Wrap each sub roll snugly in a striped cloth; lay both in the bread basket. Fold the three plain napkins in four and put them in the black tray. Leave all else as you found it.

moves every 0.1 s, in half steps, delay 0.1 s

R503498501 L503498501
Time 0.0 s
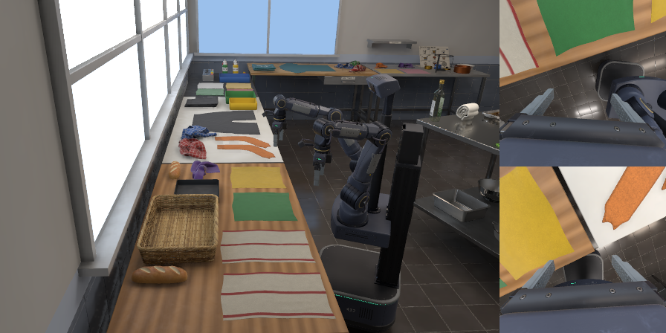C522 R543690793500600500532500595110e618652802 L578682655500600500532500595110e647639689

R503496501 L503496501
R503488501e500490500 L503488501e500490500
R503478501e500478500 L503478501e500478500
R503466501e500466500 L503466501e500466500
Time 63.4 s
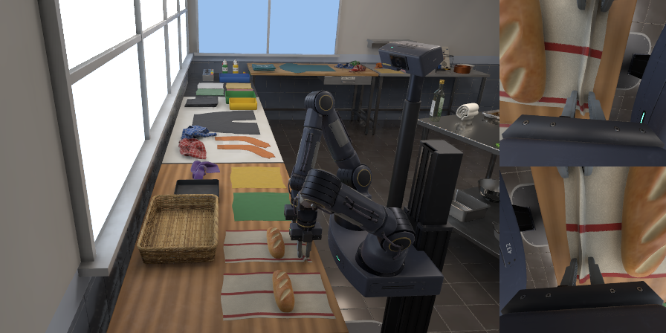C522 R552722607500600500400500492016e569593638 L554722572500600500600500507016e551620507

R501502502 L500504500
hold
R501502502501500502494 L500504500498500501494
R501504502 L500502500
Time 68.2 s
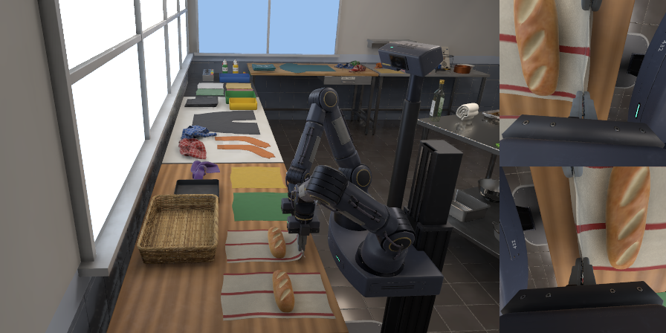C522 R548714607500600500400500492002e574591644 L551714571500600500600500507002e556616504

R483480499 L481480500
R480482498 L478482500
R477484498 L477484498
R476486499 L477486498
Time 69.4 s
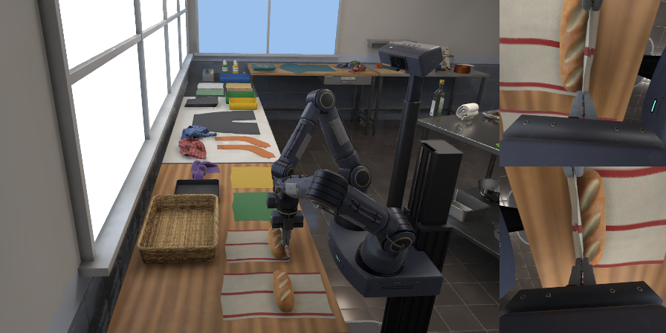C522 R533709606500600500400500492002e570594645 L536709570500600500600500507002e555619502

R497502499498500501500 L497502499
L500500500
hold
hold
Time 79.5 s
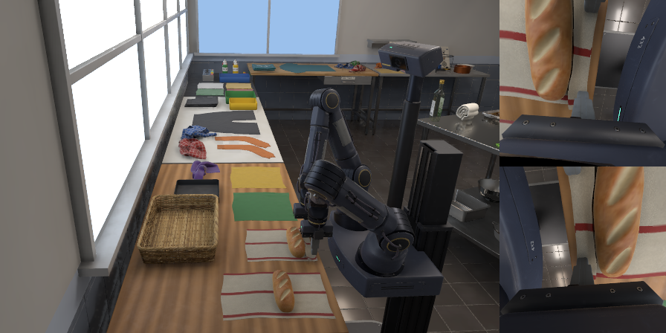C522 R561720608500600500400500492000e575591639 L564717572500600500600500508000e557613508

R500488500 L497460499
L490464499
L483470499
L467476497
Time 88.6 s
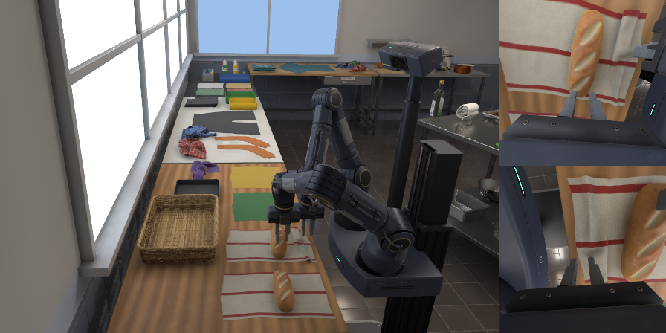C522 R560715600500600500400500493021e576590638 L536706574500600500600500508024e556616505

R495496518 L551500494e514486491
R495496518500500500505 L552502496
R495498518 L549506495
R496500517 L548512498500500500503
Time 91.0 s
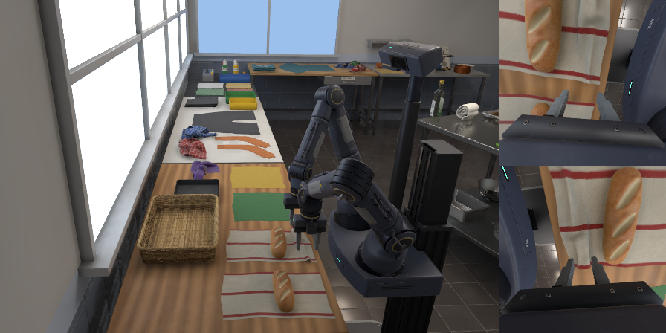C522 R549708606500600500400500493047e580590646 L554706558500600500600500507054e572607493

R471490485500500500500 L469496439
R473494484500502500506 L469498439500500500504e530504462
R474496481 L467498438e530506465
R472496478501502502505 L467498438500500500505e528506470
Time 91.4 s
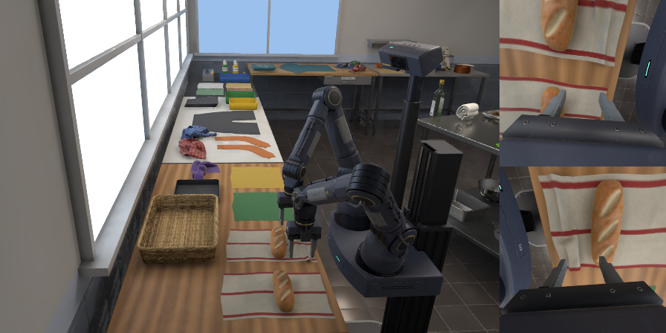C522 R543706602500600500400500493062e576591644 L547706545500600501600500507063e579608485

R472496475 L469498439e526506474
R473494472498504501506 L466498439498500501505
R475496471 L462498436
R475498471500502500504 L463498438498500501503
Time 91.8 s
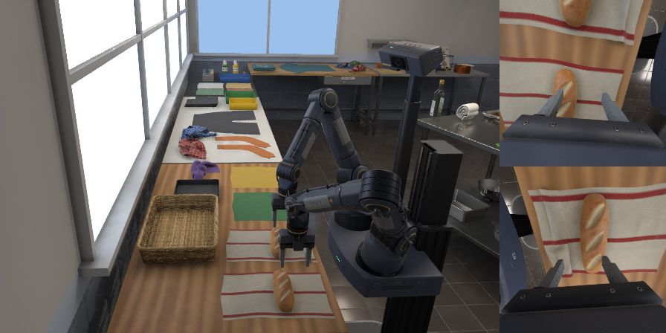C522 R537706596500600500400500495073e571592640 L539706531500600500600500507073e584609480

R476498470 L466498443
R478498473500502500500 L471498450
R485498481 L477498465
R491500486 L485498476
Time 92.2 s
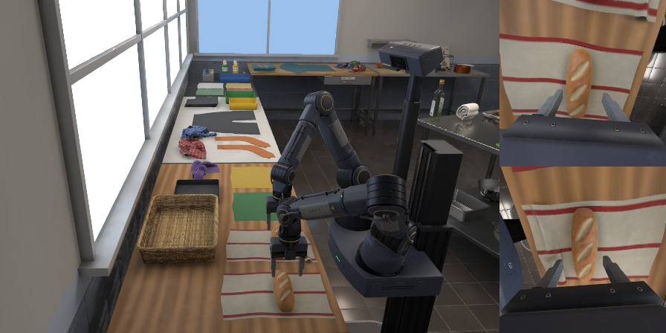C522 R532705591500600500400500496077e567594636 L532706520500600500600500507076e587610477

R496498493 L492500488
L498500497500498500503
hold
L503498501500500500500
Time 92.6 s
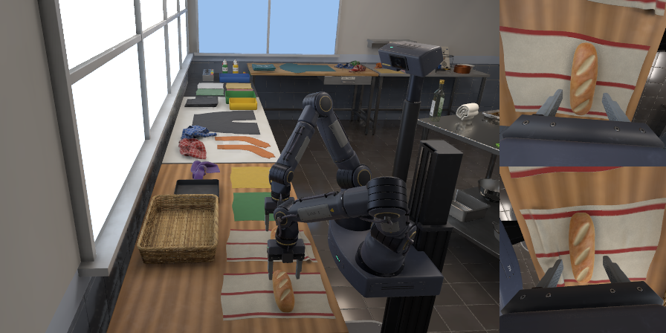C522 R531705589500600500400500496077e567594636 L531706519500600500600500508079e587611476

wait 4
L501498502
R501500502
hold
hold
hold
R502504503 L502504503
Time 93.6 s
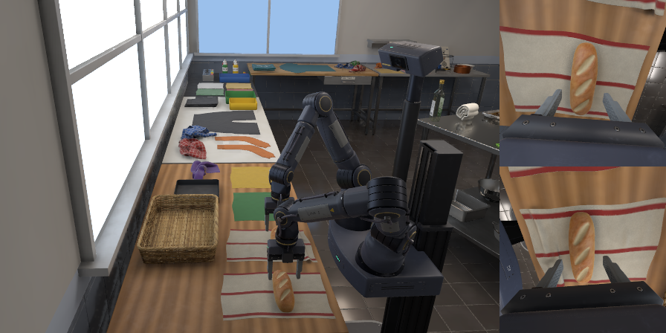C522 R531706590500600500400500496077e567594636 L531706519500600500600500508079e587611476

R502510503 L502508503
R503516501500502500500 L502516503
R502522499 L502522503
R503526501 L500526504
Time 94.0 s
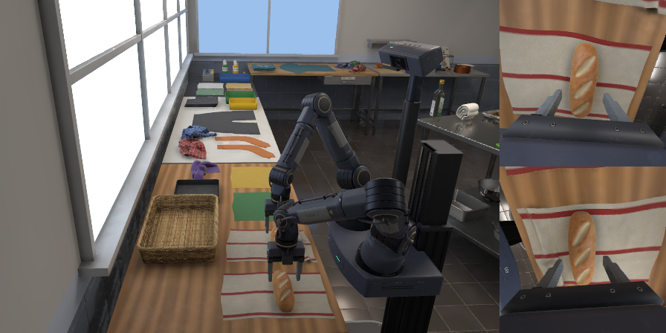C522 R531709590500600500400500497077e565595634 L531709519500600500600500508079e585612476

R501530502498502501500 L500528504500502500497e480522491
R501532502 L502532506e479524490
R503532501500502500500 L502532503
R503530501500502500500 L502528503
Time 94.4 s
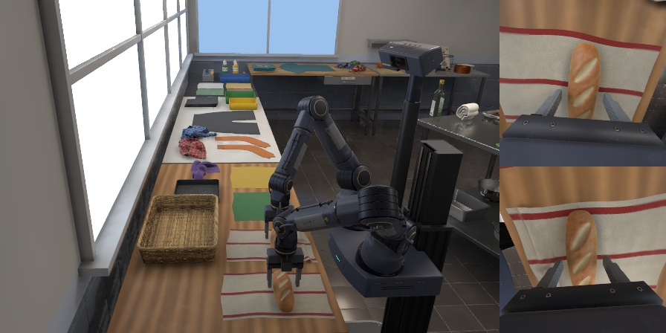C522 R531716590500600500400500498077e561598631 L531716520500600501600500507077e581617474

R503526501 L502524503
R503518501 L502516503
R503512501501502502500 L502512503
hold
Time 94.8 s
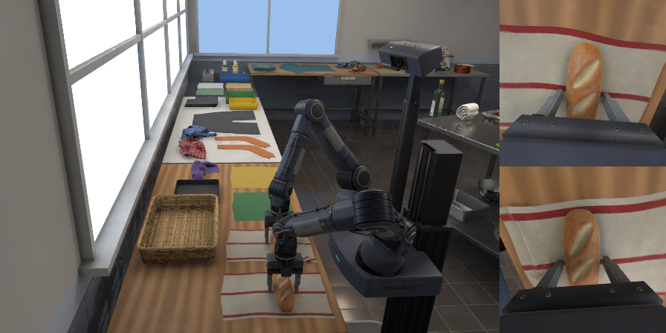C522 R532721589500600500400500500077e559600629 L531720520500600500600500507076e578619474

R501500502
L501498502498502501500
R501498502498500501497 L501498502498502501497
L501498502500500500500
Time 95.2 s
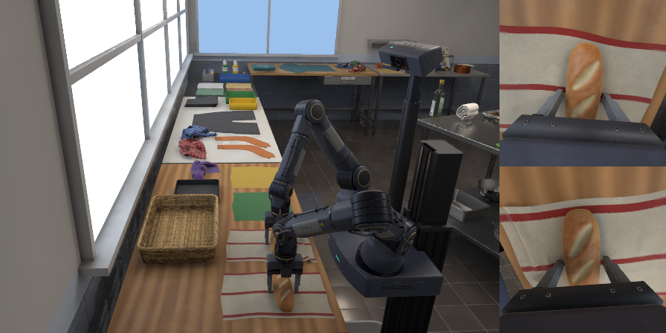C522 R532721589499600500400499500077e559600629 L531721520500600500600500506076e578619474

hold
hold
R501500502500500500497 L503498501500500500497
hold
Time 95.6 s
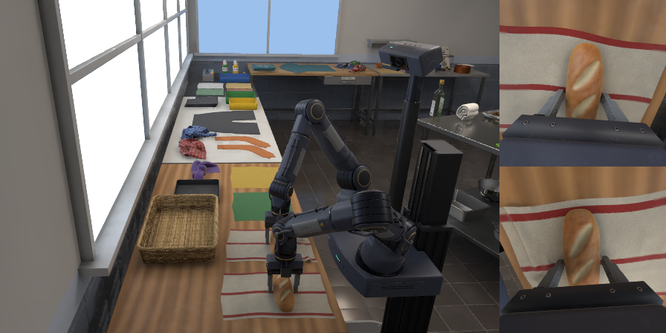C522 R532721590499600500400499500071e559600629 L531721520500600500600500506070e578619474

R501500502500500500497 L501498502500500500497
L501500502
R503498501500500500497 L501500502498500501497
hold
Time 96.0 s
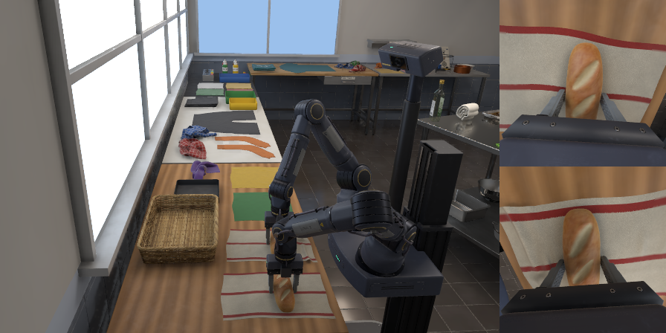C522 R532721590499600500400499500067e559600629 L531721520500600500600500506066e578619474

L503498501500500500500
R501498502500500500497 L503498501500500500497
hold
hold
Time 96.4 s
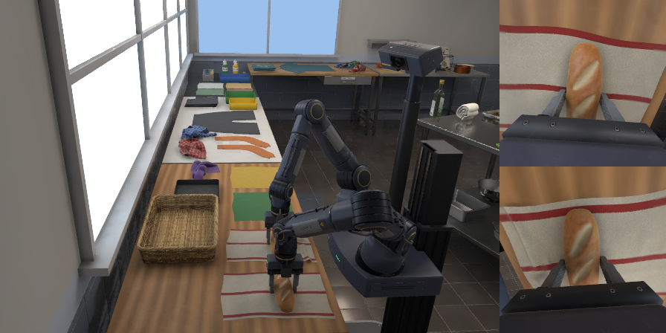C522 R532721590500600500400500500064e559600629 L531721520500600500600500506064e578619475

R501500502500500500497 L501498502500500500497
hold
hold
R501498502500500500497 L501498502500500500497
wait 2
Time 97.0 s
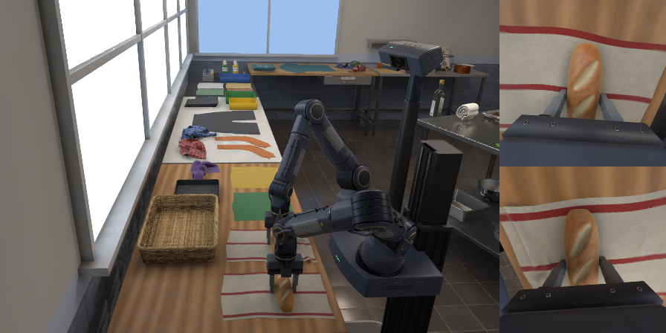C522 R531721590500600500400500500062e559600629 L531721520500600500600500506062e578619475

hold
R503496501500500500497 L503496501500500500497
R502494499 L502494499
R502490499 L500490500
R500488500 L497488499
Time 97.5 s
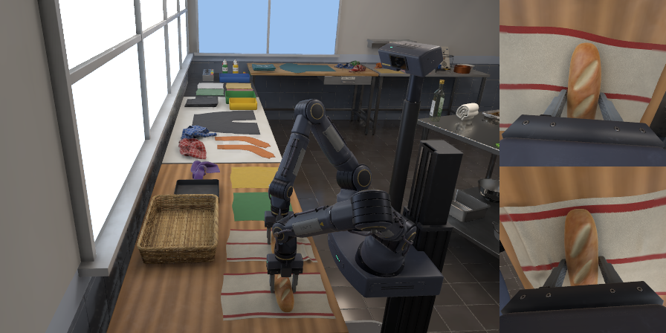C522 R531720589500600500400500500060e559599629 L531720520500600500600500506060e578618475

R496490500498498501497 L496490500501500502497
R493494500 L493492500
R489496502 L489496498500500500500
R488498503 L485498498
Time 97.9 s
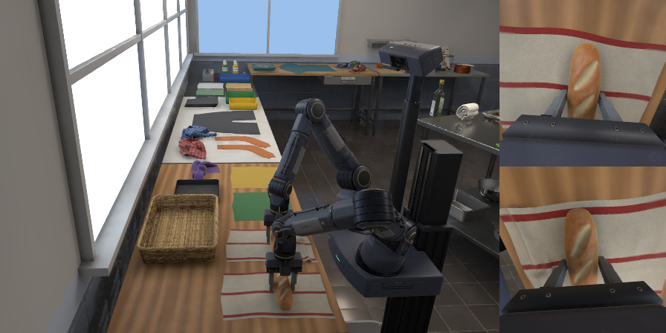C522 R530718589500600500400500499059e559599630 L530718520500600501600500506059e578618475

R488500503 L487500499
R491502501 L491500501
R496506500500502500497 L496504500498500501497
R498508501 L498506501
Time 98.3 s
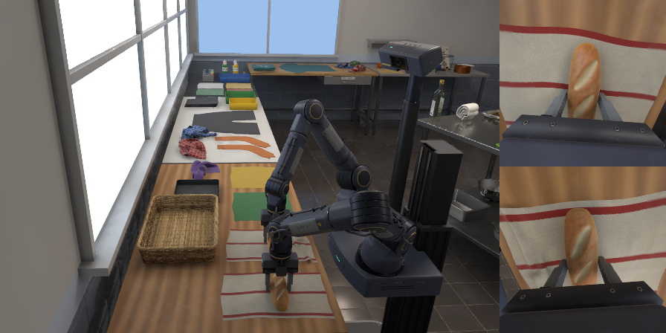C522 R528719589500600500400500499058e558600630 L527719519500600500600500506058e577620475

R499508503500500500500 L500508500500500500500
R499506503 L500506500
hold
hold
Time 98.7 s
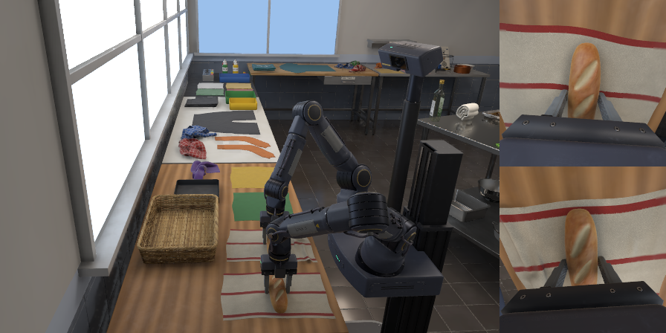C522 R527721589500600500400500499058e557601629 L526721519500600500600500506057e576621475

hold
hold
R503500501500500500521 L501500502500500500521
hold
hold
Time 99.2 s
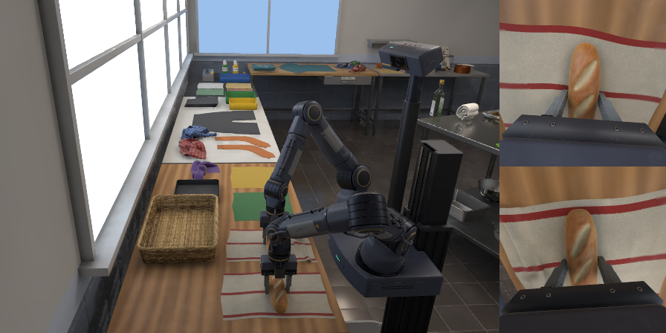C522 R527721589500600500400500499067e557601629 L526721519500600500600500506057e576621475

L503498501
hold
R501498502
hold
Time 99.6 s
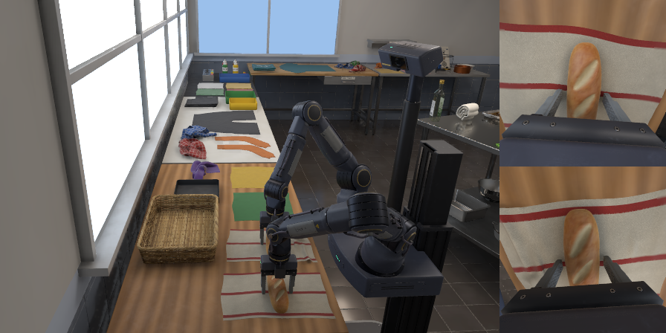C522 R527721589500600500400500499079e557601629 L526721519500600500600500506078e576621474

hold
hold
R501490502 L502484503
R503478501 L502468503
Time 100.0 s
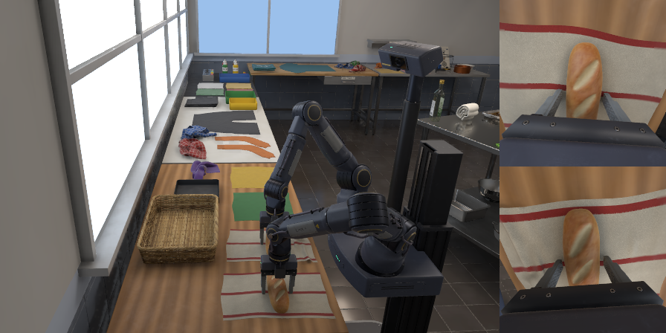C522 R527720589500600500400500499079e557601630 L526720519500600500600500506078e576620475

R504466502 L505452504e521480503
R505458504 L507444507500500500495e525478503
R506456506 L511450514
R507460507500500500494 L517464523500500500488
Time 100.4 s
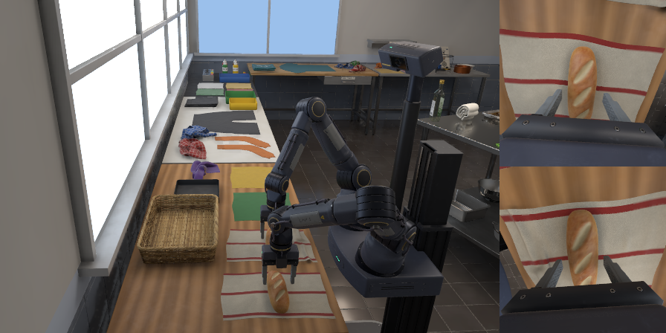C522 R528712590500600500400500499079e562598633 L528709521500600500600500506078e581615476

R511470510500498500500 L524474542
R517482515500498500486 L532480558500500500493
R525488524500496500500 L539484572
R535490532500496500493 L543488579500498500492
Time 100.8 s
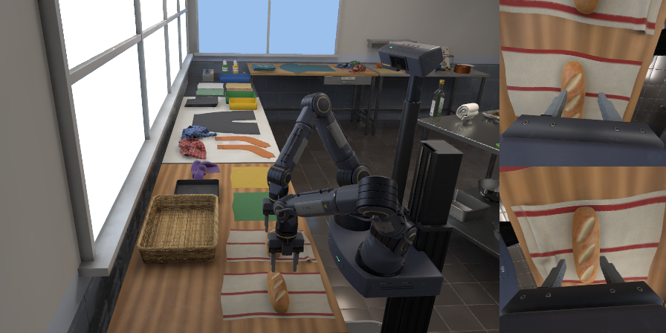C522 R531707593500600500400500498065e567595637 L534705532500600500600500506059e581611480

R542492537500494500500 L546490584e474492531
R546494539500494500493 L546492580500498500494e470494531
R547496537500494500500 L546498573e468496532
R546498532500496500491 L545502566500500500493e468498535
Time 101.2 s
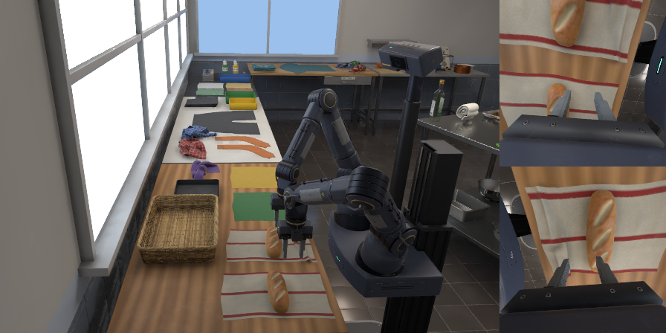C522 R540706601500600500400500493051e574591644 L543704549500600500600500508045e575609487

R544502524 L544510562
R542508521500500500492 L544516562500500500493
R542514518 L545522559
R541520516502500499494 L544526555502500499495
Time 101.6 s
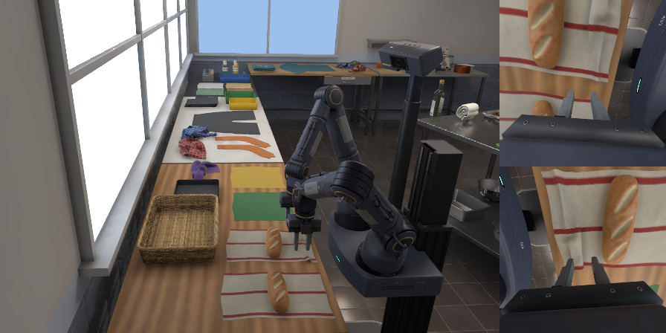C522 R549708606499600500400499493033e579590647 L552707562500600499600501508031e567609496

R539522513 L543526553
R534522509500500500497 L538526545
R527518504 L529520534
R519514504 L523516521
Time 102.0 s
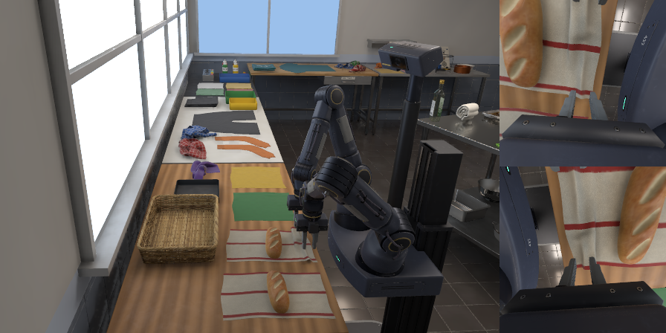C522 R556713608500600500400500493024e579590646 L560713571500600500600500508026e560611506

R510506501 L511506510
L504502502500500500497
L503498501500500500497
hold
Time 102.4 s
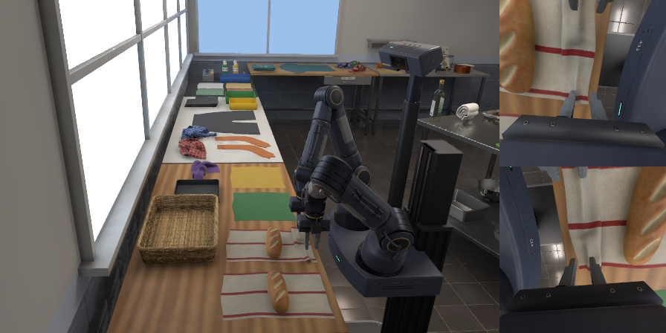C522 R557714608500600500400500493024e579590645 L561714573500600500600500508026e558611508

hold
L500500500
hold
hold
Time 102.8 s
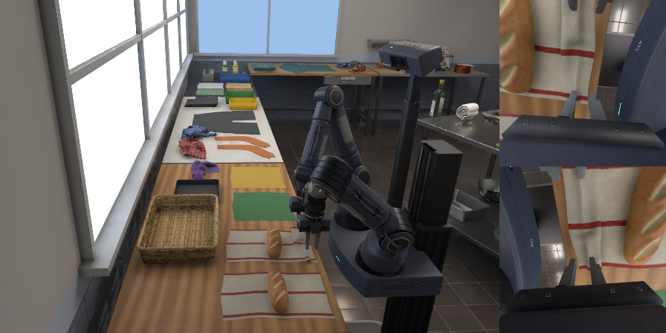C522 R557714608500600500400500493024e579590645 L561714573500600500600500508023e558611508

hold
hold
hold
R502500499
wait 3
R500506500 L502506499e493508500
R501514502 L502514499e488512503
R503518501 L502518499e487512506
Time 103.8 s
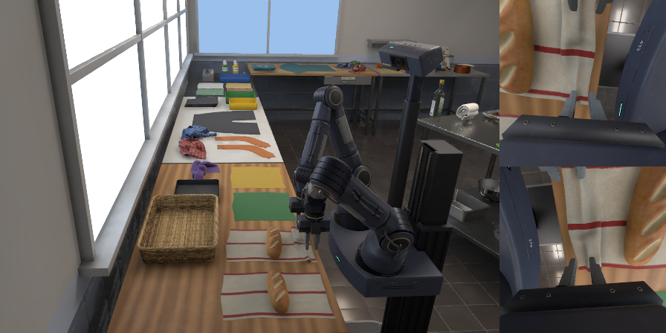C522 R556715608500600500400500493024e577590644 L561715573500600500600500508023e557612508

R503518501 L500518500498500501503e488510508
R502518499 L500516500
R500518500500498500500 L502518499
R500518500 L502518499
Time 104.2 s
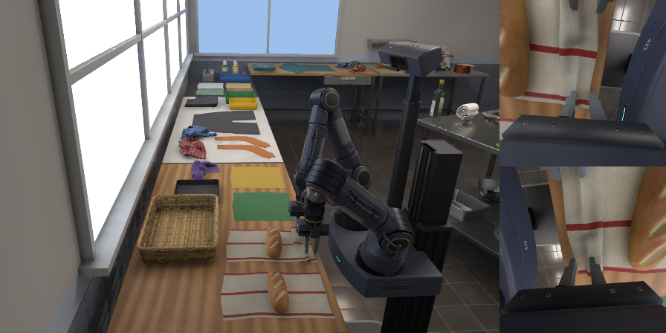C522 R557719608500600500400500492024e573592641 L561719573500600499600500508026e555614510

R501516502500500500500 L502516499
R503510501 L502510499
hold
hold
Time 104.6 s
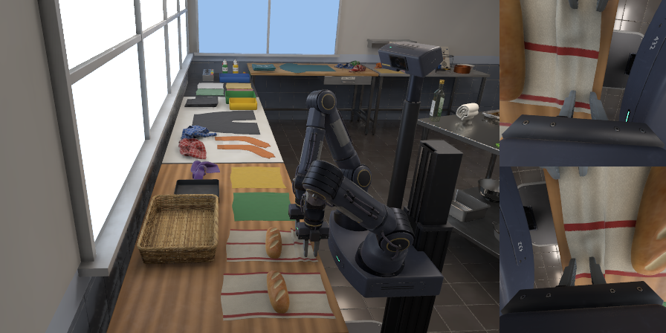C522 R556722608500600500400500492024e571593639 L561722572500600499600500508026e553616511

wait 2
R502502499 L500502500
hold
R502504499 L503504501
L503504501
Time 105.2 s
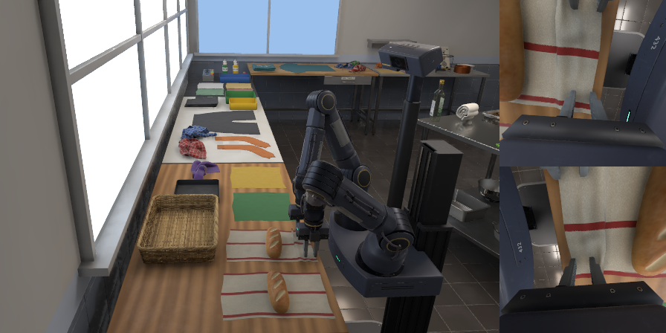C522 R556722608500600500400500492024e570593638 L561722572500600499600500508026e553616511

hold
R501504502500500500494 L502504499500500500492
hold
R501502502
L500502500
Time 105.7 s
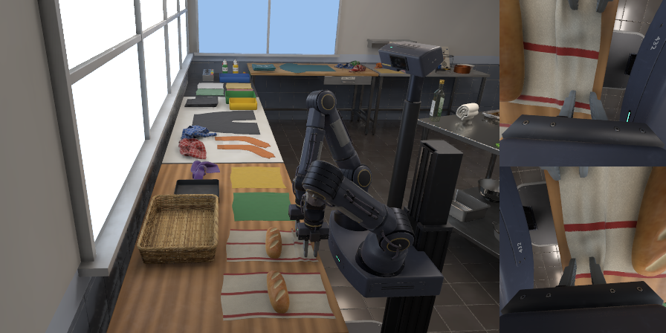C522 R557722608500600500400500492019e570593638 L561722572500600500600500508023e553616511

hold
hold
R500502500500500500492 L502504499501500502493
hold
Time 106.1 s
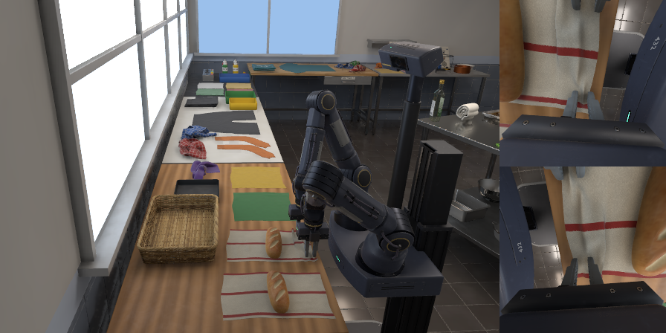C522 R557722608500600500400500492013e570593639 L561722573500600500600500508012e553616511

L502502499
hold
R503502501500500500495 L502502499500500500494
R503502501500500500495 L502502499500500500494
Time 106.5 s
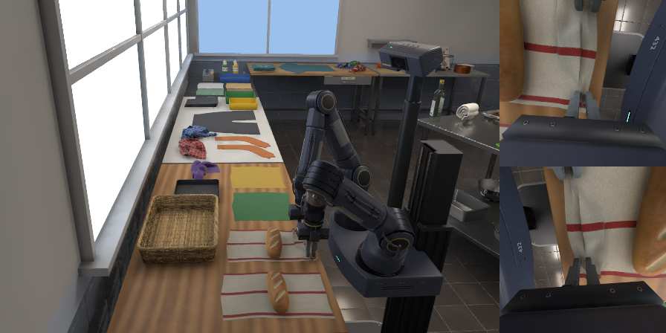C522 R556722608500600500400500492005e570593639 L561722573500600500600500508005e553616511

R500502500501500502495
L502504499
hold
R503504501 L502502499
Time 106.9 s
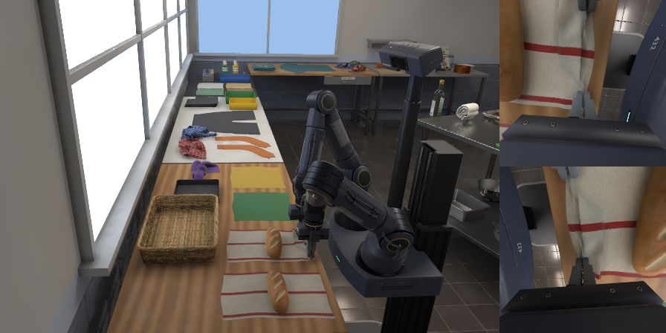C522 R556722608500600500400500492002e570593638 L561722573500600500600500508002e553616511

hold
hold
R501502502 L502504499
hold
hold
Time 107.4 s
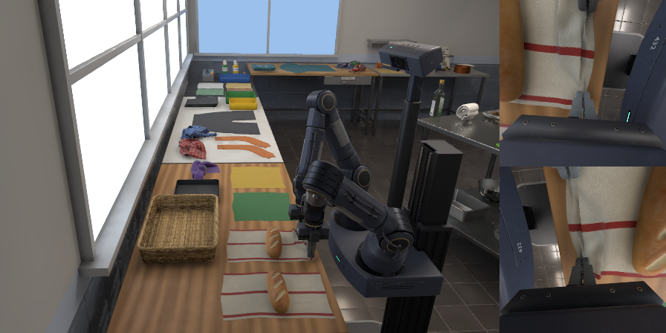C522 R556722608500600500400500492002e570593638 L561722573500600500600500508002e553616511

L502502499
R502504499
hold
L502504499
R503502501
L502502499
hold
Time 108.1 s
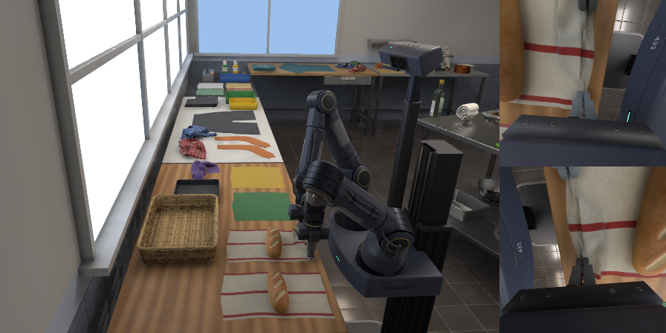C522 R557722608500600500400500492002e570593638 L561722573500600500600500508002e553616511

hold
hold
L502504499
hold
L502502499
R500504500
hold
R500502500
hold
L502504499
hold
L502502499
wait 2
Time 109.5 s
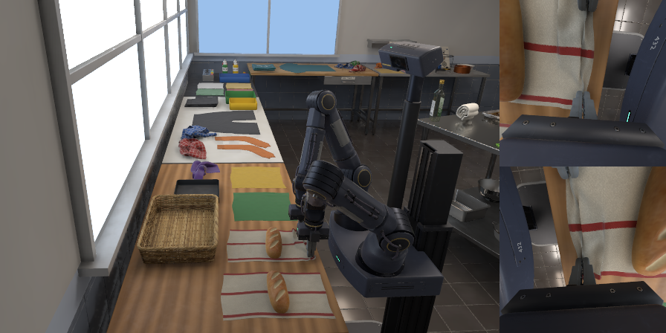C522 R556722608500600500400500492002e570593638 L561722573500600500600500508002e554616511

hold
hold
L500504500
hold
L502502499
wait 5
L500504500
hold
L500502500
hold
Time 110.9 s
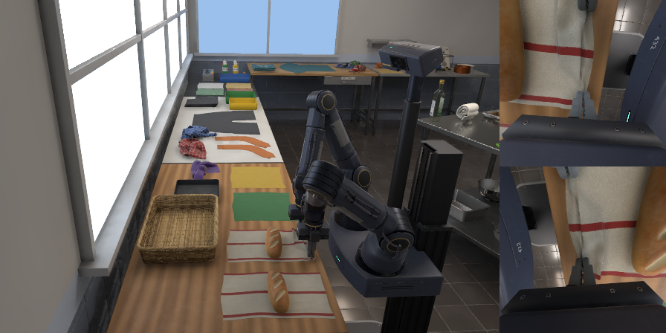C522 R556722608500600500400500492002e570593638 L561722572500600500600500508002e553616511

hold
hold
hold
hold
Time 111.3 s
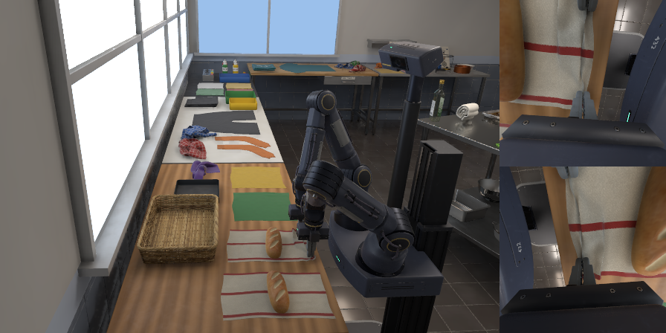C522 R556722608500600500400500492002e570593638 L561722572500600500600500508002e553616511

hold
hold
R503504501
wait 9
R506498501 L498498501
R508490502 L494492502
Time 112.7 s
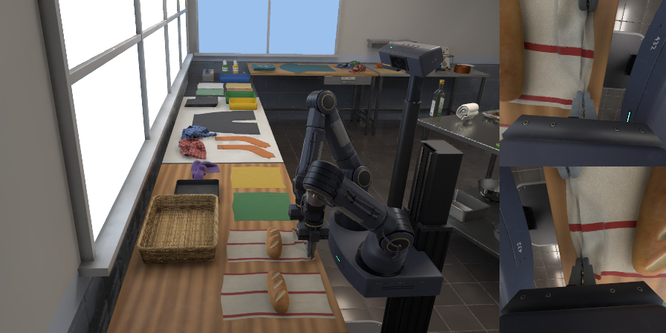C522 R557722608500600500400500492002e571593638 L561722572500600500600500508002e554616511

R508480502 L491480501
R507470503 L489472502499500498500
R501464502499500498500 L487466501
R494460502 L487460501
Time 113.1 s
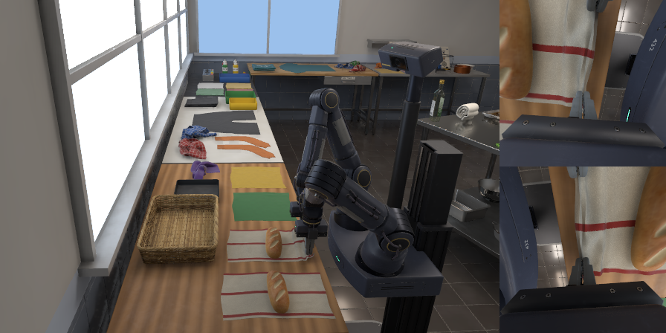C522 R558717609500600500400500492002e577591644 L558718573501600500600500508002e556614509

R487460501 L487458501
R481460500 L487460501
R478462500 L481464500
R476464499 L476464499
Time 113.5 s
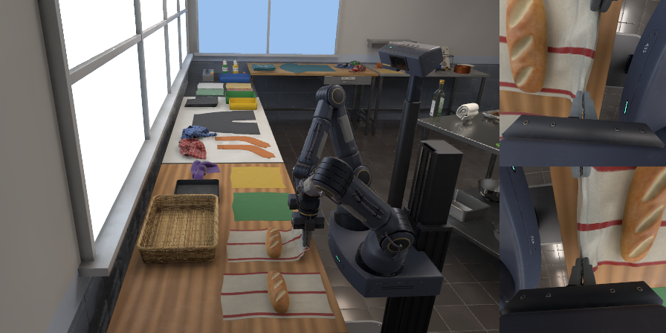C522 R554709609501600500400501492002e583589649 L555709573500600500600500508002e560610506

R471468499 L471466499
R468472499 L468470499
R466476498 L467476500
R464480499 L464480499e493508493
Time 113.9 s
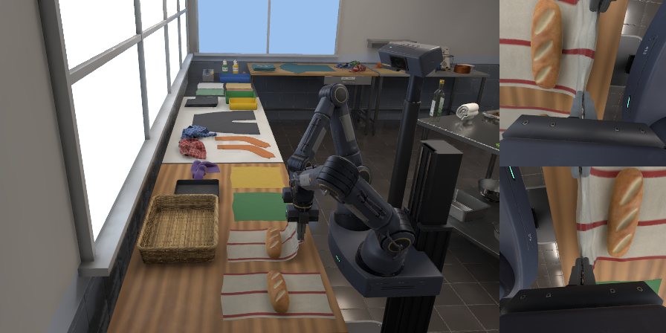C522 R548702608501600500400501492002e584589651 L548702573501600500600499508002e562610504

R462484500 L464484499e491510494
R458488498 L458486498e491510496
R458492498 L458490498e490510499
R458496498 L458496498e487512501
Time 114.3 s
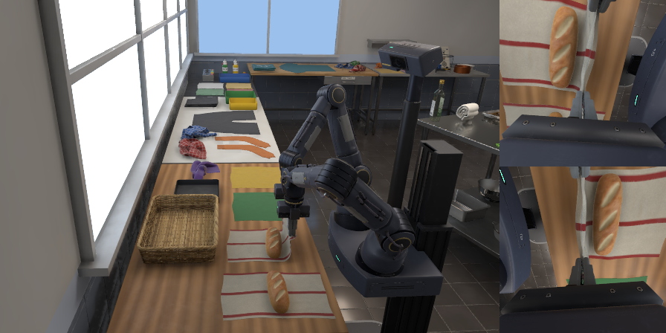C522 R539699608501600500400501492002e580590650 L539699572501600500600499508002e560612503

R460502500 L458504498e485516502
R461508499 L458508498e483518504
R458514498 L460512500e482520505
R460518497 L461518499e480520506
